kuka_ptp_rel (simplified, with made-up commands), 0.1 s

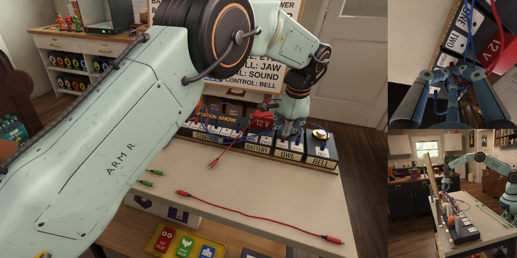R joints 27 42 61 10 59 -28, 591 -285 90, 18 -1 -98, 98 -4 18, 1, tips 0 -6 146, 6 5 146, -9 7 147. Torso joints 200. Base. Camera -41 -224 491, 77 30 -56, 36 -93 0

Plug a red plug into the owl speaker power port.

GRIP(0.0)
